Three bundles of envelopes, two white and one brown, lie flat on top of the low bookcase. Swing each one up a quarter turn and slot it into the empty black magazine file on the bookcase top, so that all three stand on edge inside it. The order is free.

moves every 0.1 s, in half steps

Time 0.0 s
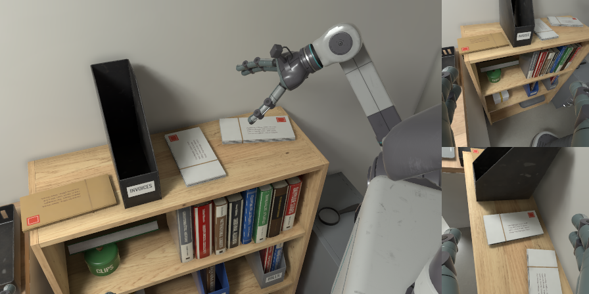C541 R519629448421561510488469594126t500425646i512574647m488574647e615663405 L442640324503547588600497498126t500575645i512426647m488426647e470667202

R501496497 L501498497
R496500493
R487502487
R468508476
R446514464
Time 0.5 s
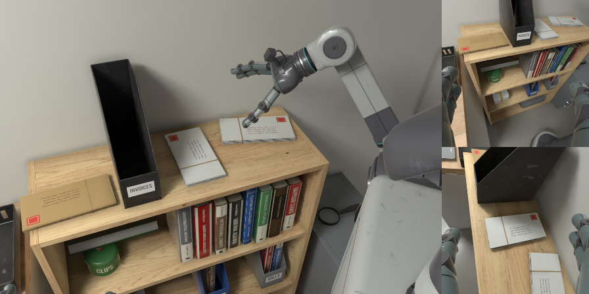C541 R516630446421561510488469594126t500425646i512574647m488574647e615663405 L442640324503547588600497498126t500575645i512426647m488426647e470667202

R427522452
R414524445
R406522437
R405518436
R406514437
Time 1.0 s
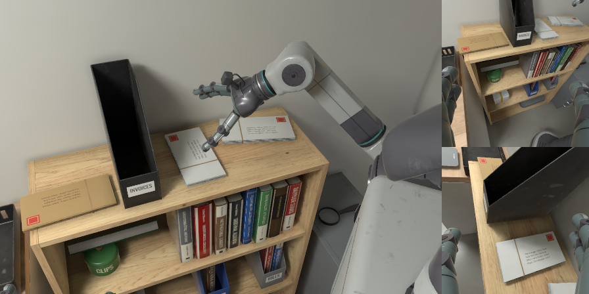C541 R491637431422561510488469594126t500425646i512574647m488574647e611659411 L442640324503547588600497498126t500575645i512426647m488426647e470667202

R403508437
R403502437e447444564
R401498436499502503500e434432569
R411496444498506501500e437420565
R431494456497508499500e438430551
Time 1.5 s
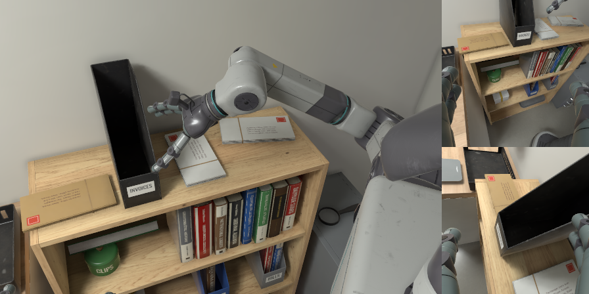C541 R467639416422562512490470595126t500425646i512574647m488574647e597643428 L442640324503547588600497498126t500575645i512426647m488426647e470667202

R445490465496510502500e433456531 L503496496
R443490466495514503500
R429486462494520501500
R415482455491528500500
R402482455488536499500
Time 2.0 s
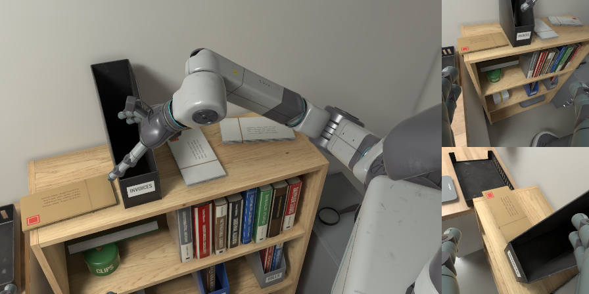C541 R448636407425563522508476597126t500425646i512574647m488574647e570644431 L443640324503547588600497498126t500575645i512426647m488426647e470667202

R396484463487540500500
R392492476485542501500
R395504492486544503500e377488456
R407524515487544502500e413466474
R420542538488544504500e442452491
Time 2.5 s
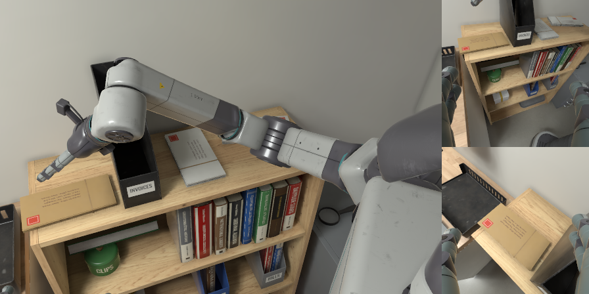C541 R421639406437566540544487589126t500425646i512574647m488574647e535643421 L442640323503547588600497498126t500575645i512426647m488426647e470667201

R434560556487544504500e461454497
R448574566485544505500e470460499
R458580568486542507500e474464497
R465586569487544506500e472468494
R471588568487544506500e467470488
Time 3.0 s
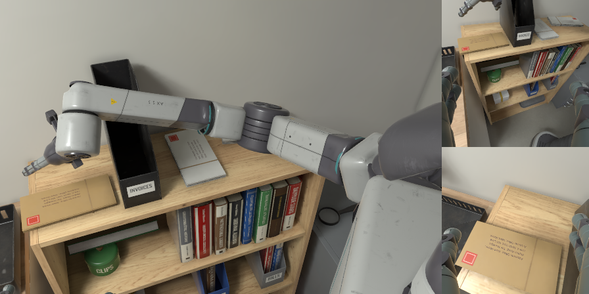C541 R409659422453569554575499566126t500425646i512574647m488574647e526633420 L442640324503547588600497498126t500575645i512426647m488426647e470667201

R476590568488544508500e464472482
R479582562488540508500e462474477
R483570551490534507500e462480472
R490552538494526505500e467488474
R495532525497516504500e477492480
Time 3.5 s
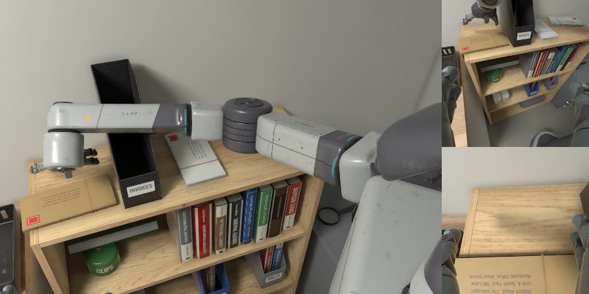C541 R404677436467572561591508540126t500425646i512574647m488574647e517627414 L442640324503547588600497498126t500575645i512426647m488426647e470667201

R499514512496508502500
R502502504
R504498500500500500500
R504498500
hold
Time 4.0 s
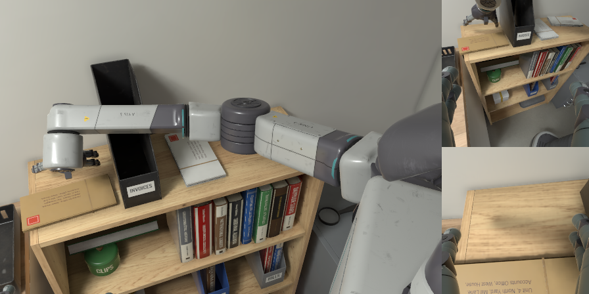C541 R404679437468572562592509538126t500425646i512574647m488574647e516626413 L442640324503547588600497498126t500575645i512426647m488426647e470667201

R502504499
R502514499e495500494
R504526500e493496495
R504530500501500502500e495502494
R509526487e496506496
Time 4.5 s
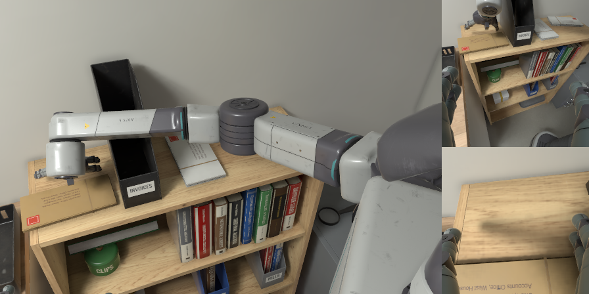C541 R404685437468572562592509538126t500425646i512574647m488574647e516626413 L442640324503547588600497498126t500575645i512426647m488426647e470667201

R514512470e499508498
R520500454
R522498442
R523498435
R523498435
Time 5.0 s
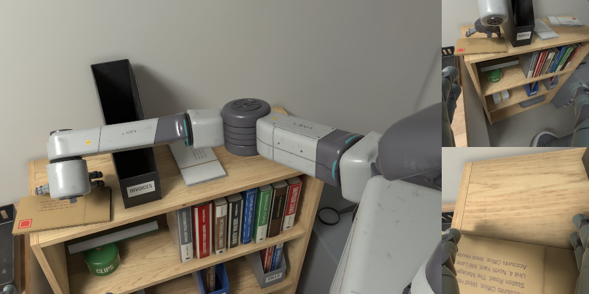C541 R408686423467572562592509538126t500425646i512574647m488574647e517628414 L442640324503547588600497498126t500575645i512426647m488426647e470667201

R522498437
R522498437
R524498436
R524498436
R521498447
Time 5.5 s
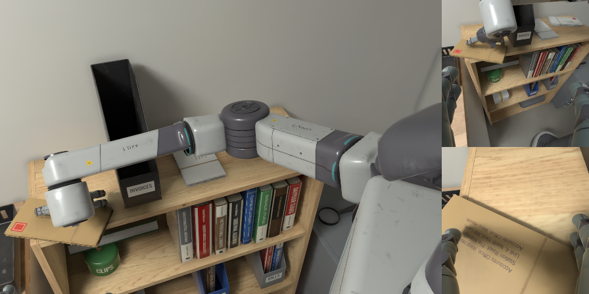C541 R414686407467572562592509538126t500425646i512574647m488574647e517629413 L442640324503547588600497498126t500575645i512426647m488426647e470667201

R516496461
R510480479
R506462490
R507462496499492498500
R515480495501482497500
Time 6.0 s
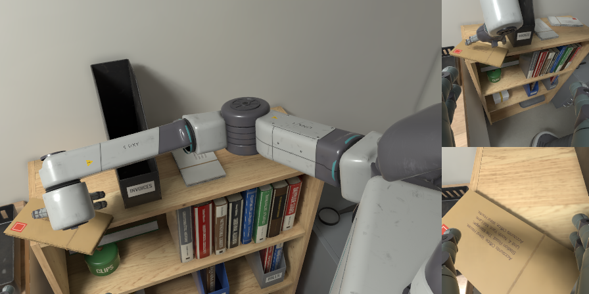C541 R416681403466572560591508541126t500425646i512574647m488574647e517627414 L442640323503547588600497498126t500575645i512426647m488426647e470667201

R525496487502468495500
R533500481503454492500
R538500481504446489500
R539498480502446490500
R538500479501444488500
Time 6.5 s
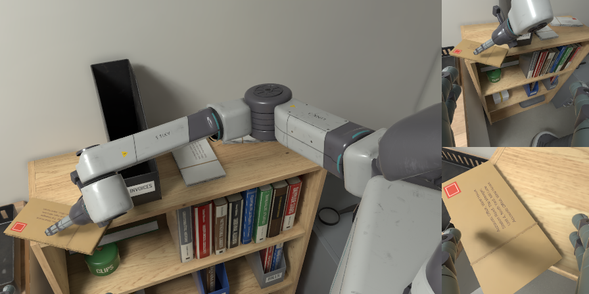C541 R424681397449574544566501575126t500425646i512574647m488574647e529625424 L442640324503547588600497498126t500575645i512426647m488426647e470667201

R536500478501444488500
R534498479502446490500
R535498480502446490500
R530498483501456493500
R522498487502468495500
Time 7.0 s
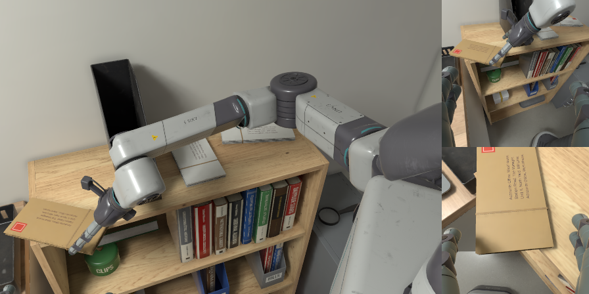C541 R431681392441578520527496596126t500425646i512574647m488574647e543622431 L442640324503547588600497498126t500575645i512426647m488426647e470667201

R513500491500480496500
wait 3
R502496499
hold
hold
R504494498
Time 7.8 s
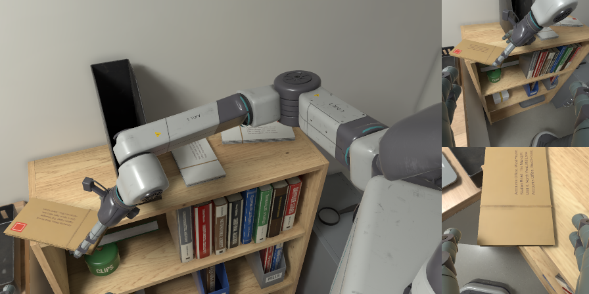C541 R432682391441579517521495598126t500425646i512574647m488574647e545622432 L442640324503547588600497498126t500575645i512426647m488426647e470667201

hold
hold
hold
R505524502500496500500t500503500i500497500m500497500
R506548504500494500500t500509500i500491500m500491500
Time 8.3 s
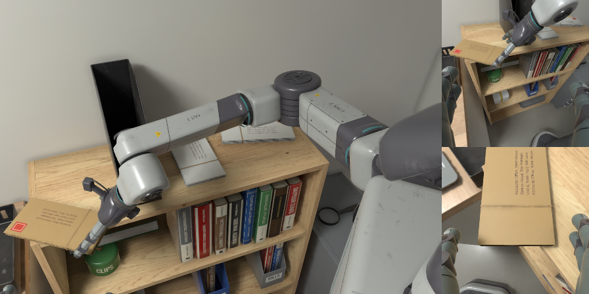C541 R432683391441579516520495598126t500426646i512573647m488573647e546622432 L442640324503547588600497498126t500575645i512426647m488426647e470667201

R505544502t500512500i500488500m500488500
R503516501501498502500t500511500i500489500m500489500
R502502499t500504501i500499500m500499500
Rt500513503i500491502m500489503
Rt500528503i500480503m500477503
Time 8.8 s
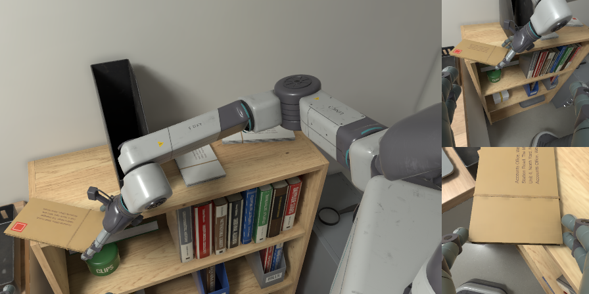C541 R433689392440579515518495598109t500437647i512561647m488564647e546625432 L442640324503547588600497498126t500575645i512426647m488426647e470667201

R502500499t500536501i500473502m500469503
Rm500467502
Rt500536497i500474499m500464500
R502500499
R502494499499500498500
R502486499498500496500t500535499m500465501
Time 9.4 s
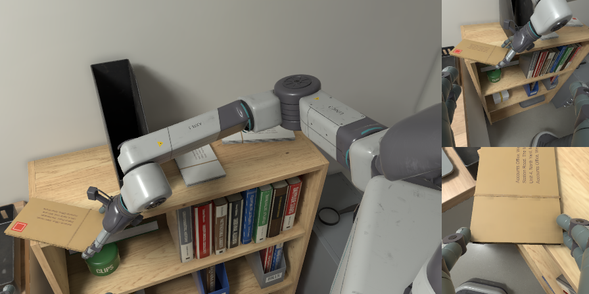C541 R433688392441579515518495598103t500439646i512556648m488563647e546625432 L442640324503547588600497498126t500575645i512426647m488426647e470667201

R500466500497500495500t500532500i500478500m500468501
R500446500497500490500t500528501i500481501m500474502
R497422499496500482500t500525501i500484500m500476502
R496408500495500476500t500523501i500486500
R491392500493500472500t500521501i500487500m500477502
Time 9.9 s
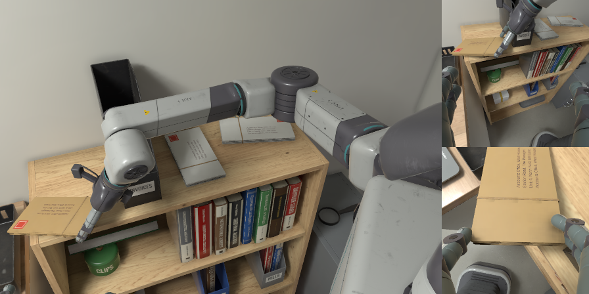C541 R432672392453587512517496598098t500441646i512547648m488565646e542619432 L442640324503547588600497498126t500575645i512426647m488426647e470667201

R492392502493500468500t500519501i500495500m500479502
R487388502489500461500t500511501i500504500m500482502
R486396503489500456500t500505501i500508500m500486502
R481402503488500450500t500501501i500510500m500488503
R483416502487500448500t500500501i500509499m500490502
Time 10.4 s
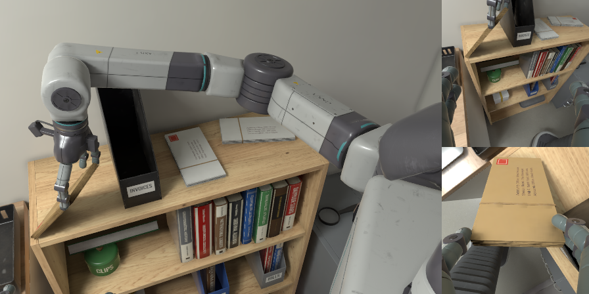C541 R429646393490599502516499599103t500438646i512552649m488565646e525607423 L442640324503547588600497498126t500575645i512426647m488426647e470667201

R489428496489498452500t500500501i500508499m500492502
R501436488493494454500t500504500i500503499m500491501e424442420
R520440477500488464500t500511501i500497500m500488502e451436437
R539436467505480475500t500519501i500490501m500482502e479442463
R560434459511472486500t500524501i500486501m500478502e506436490
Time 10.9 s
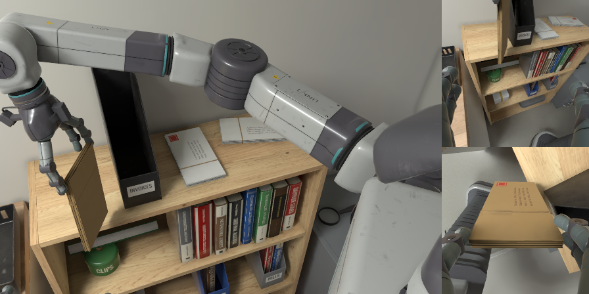C541 R433630387523597502504497600102t500439646i512551648m488564646e510593408 L442640323503547588600497498126t500575645i512426647m488426647e470667201

R574436456514468493500t500521502i500490501e530422505
R584434462515466495500t500521501i500492500m500476502e545414509
R586428470514466497500t500515500i500500499m500479502e552406505
R582428486514466497500t500509500i500505499m500482502e559408502
R580424495513466498500t500505500i500509499m500484502e568406497
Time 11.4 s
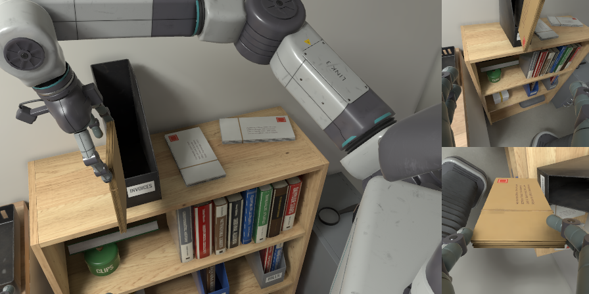C541 R454612380522595522474484595098t500440645i512546648m488565646e523570410 L442640323503547588600497498126t500575645i512426647m488426647e470667201

R573428504513470498500t500504500i500509499m500486502e571416494
R560440508509476500500t500503501i500507500m500488502e561434492
R543458510506484499500t500503501i500506500m500490502e543456492
R526472507504492500500m500492502e528474493
R513486504t500504501i500503499m500493501e511488495
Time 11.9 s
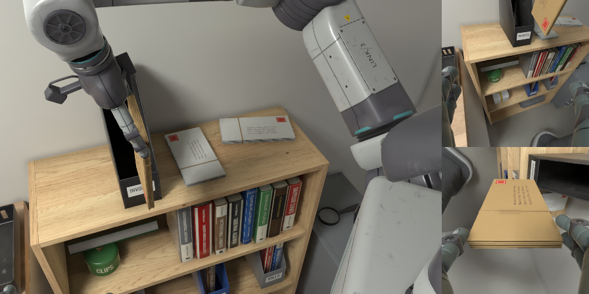C541 R465601382517593532459478588106t500436645i512555648m488563646e537555408 L443640324503547588600497498126t500575645i512426647m488426647e470667201

Rt500506501i500501499m500492501
Rt500510502i500497500m500489502 L502496499
Rt500514502i500494501m500486502
hold
Rt500512501m500485502
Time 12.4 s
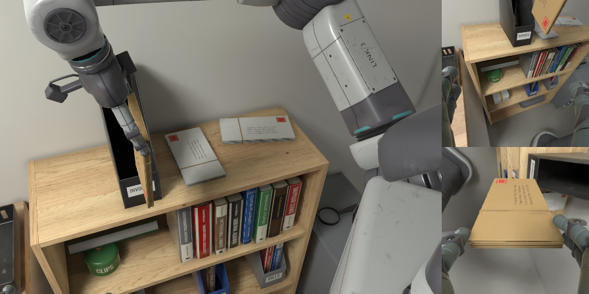C541 R465601382517593531459478588102t500438646i512551648m488563646e538554408 L442640323503547588600497498126t500575645i512426647m488426647e470667201

Rt500511501m500486502
Rt500510501i500500499
Rt500508501i500501500m500487502
Rt500507501i500503500m500488502
R504496500t500505501i500504500m500490502
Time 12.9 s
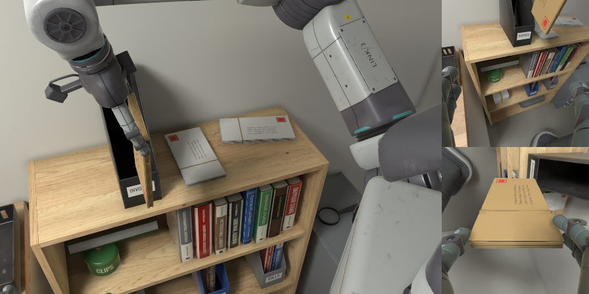C541 R465601382517593531459478589103t500438645i512552648m488564646e538554408 L442640323503547588600497498126t500575645i512426647m488426647e470667201

Rt500504500i500504499m500491501
R505500506
R507504519499498503500t500506501i500501500m500490502
R504510543498498505500
R498512568496498506500m500492501
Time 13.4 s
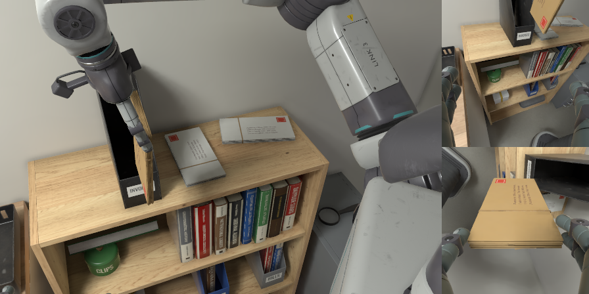C541 R465602388515594531459478588105t500437645i512555647m488563646e540556411 L442640323503547588600497498126t500575645i512426647m488426647e470667201

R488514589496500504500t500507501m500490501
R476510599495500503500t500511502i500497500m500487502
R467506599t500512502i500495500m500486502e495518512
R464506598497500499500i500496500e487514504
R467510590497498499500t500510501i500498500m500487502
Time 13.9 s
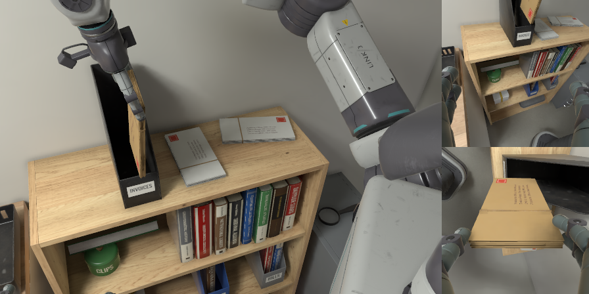C541 R458606414514595526459481589102t500438645i512551647m488563646e542561416 L442640324503547588600497498126t500575645i512426647m488426647e470667201

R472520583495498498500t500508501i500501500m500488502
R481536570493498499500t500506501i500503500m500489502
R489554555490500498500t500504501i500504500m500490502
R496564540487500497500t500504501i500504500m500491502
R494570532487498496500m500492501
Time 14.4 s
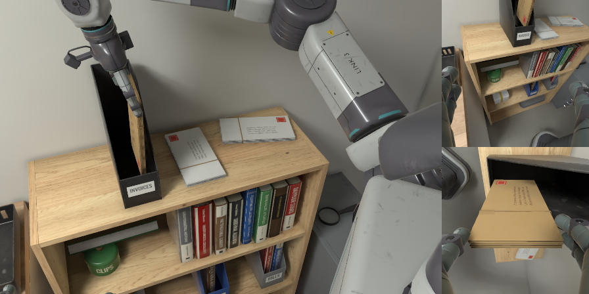C541 R453617428516597519458489590105t500437645i512554648m488563646e538569420 L442640324503547588600497498126t500575645i512426647m488426647e470667201

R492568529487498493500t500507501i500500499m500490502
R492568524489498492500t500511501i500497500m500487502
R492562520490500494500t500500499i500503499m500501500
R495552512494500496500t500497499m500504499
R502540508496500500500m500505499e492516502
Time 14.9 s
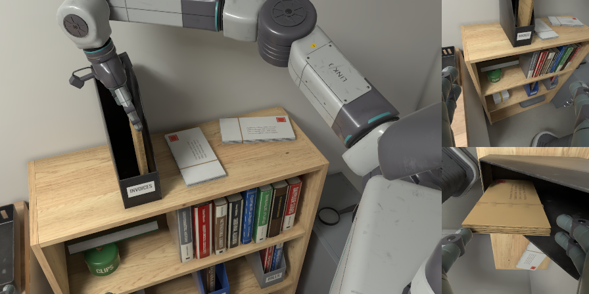C541 R451633434522597508456502590103t500436644i512557647m488557647e533578421 L442640324503547588600497498126t500575645i512426647m488426647e470667201

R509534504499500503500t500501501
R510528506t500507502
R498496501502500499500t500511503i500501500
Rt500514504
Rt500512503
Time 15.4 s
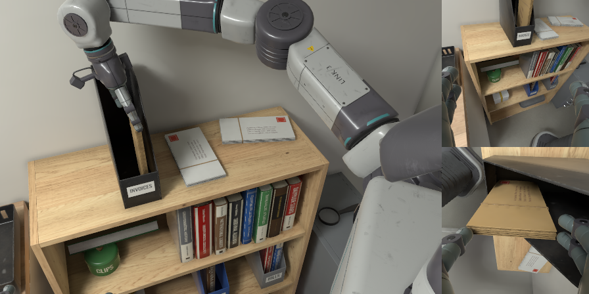C541 R451634434523597504457506590102t500439645i512558647m488559647e531579421 L442640324503547588600497498126t500575645i512426647m488426647e470667202

Rt500504501
Rt500505501
Rt500498501i500506500m500505500
Rt500490501i500511500m500512500
Rt500484500i500512501m500514500
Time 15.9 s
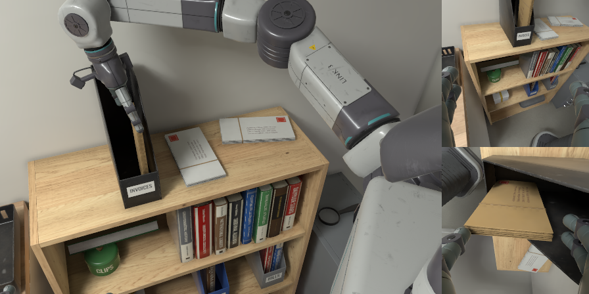C541 R451634434522597505456505590110t500437646i512563647m488564647e532579421 L443640323503547588600497498126t500575645i512426647m488426647e470667201

Rt500487499i500511500
hold
Rt500501500
Rt500503501
Rt500504501
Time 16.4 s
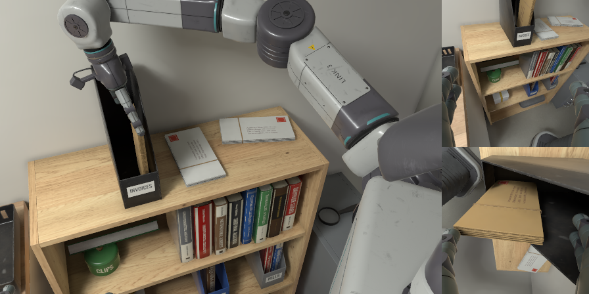C541 R451634434522597506456505590126t500424645i512575647m488574647e532579421 L442640324503547588600497498126t500575645i512426647m488426647e470667201

R503492501
R503482501t500503501
R502464499t500502501
R502434499t500500501
R504410498t500498500
